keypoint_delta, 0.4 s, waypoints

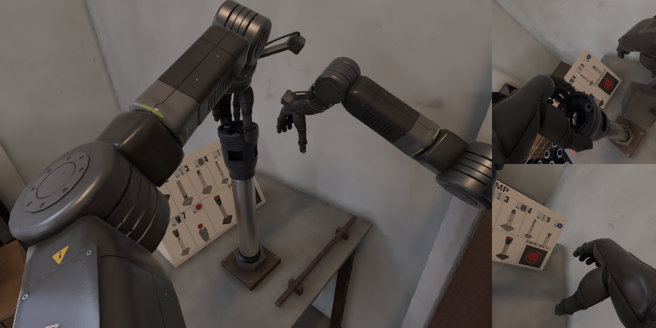R 102 306 656, -7 98 16, -42 -18 89, 90, tips 15 -6 125, 21 100 126, 4 99 126, -13 98 122, -28 97 106. L -28 217 541, 0 100 4, 32 4 -95, 85, tips 15 3 124, 21 -96 125, 4 -97 125, -12 -94 122, -27 -92 108. Base. Camera 665, -4 50 87, 100 7 0

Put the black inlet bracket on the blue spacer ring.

R501501501502500496498499504t500497500i500503499m500505500r500505500l499505497 L493467501516500491509501512t500506500i500493500m500493500r500491500l499490495 B500500500
